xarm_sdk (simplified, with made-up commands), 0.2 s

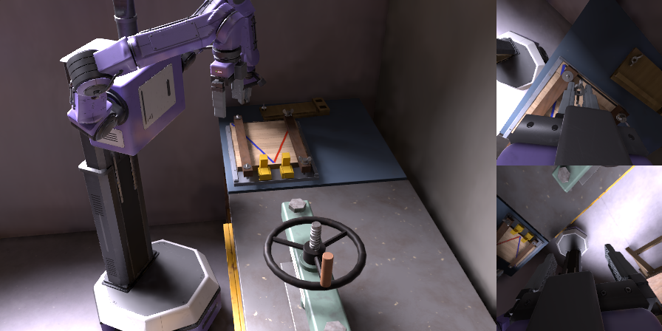R 470 -187 549, 0 0 -100, 0 -100 0, 94. L 186 535 152, -15 10 -98, 52 85 1, 19. Base. Camera 1007 -1281 1197, -33 75 -57, 92 40 -1
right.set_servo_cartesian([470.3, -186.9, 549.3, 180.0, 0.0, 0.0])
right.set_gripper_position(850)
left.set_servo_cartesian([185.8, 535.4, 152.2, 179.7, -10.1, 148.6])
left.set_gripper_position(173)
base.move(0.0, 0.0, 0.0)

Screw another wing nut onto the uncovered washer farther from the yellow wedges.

right.set_servo_cartesian([470.5, -186.2, 549.4, 180.0, 0.0, 0.0])
left.set_servo_cartesian([173.8, 509.8, 148.8, 180.2, -10.2, 149.0])
left.set_gripper_position(0)
